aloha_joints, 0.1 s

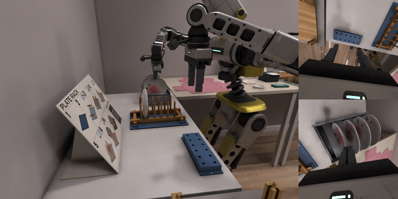R joints 114 42 -116 115 -86 99 72, 386 -249 179, -3 -44 -90, -7 -90 44, 4. L joints 98 70 -72 110 -79 112 38, 378 331 282, 0 0 -100, -8 -100 0, 61. Torso joints 401. Base. Camera 627 855 447, -16 -92 -35, -98 19 -3
[1.705, 1.219, -1.259, 1.913, -1.371, 1.960, 0.659, 0.55, 1.989, 0.730, -2.030, 2.008, -1.495, 1.726, 1.264, 0.04, 0.401, 0.000, 0.000, 0.000]

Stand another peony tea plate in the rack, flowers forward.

[1.705, 1.220, -1.259, 1.912, -1.371, 1.959, 0.657, 0.55, 2.112, 0.713, -2.007, 1.977, -1.383, 1.800, 1.217, 0.00, 0.401, 0.000, 0.000, 0.000]
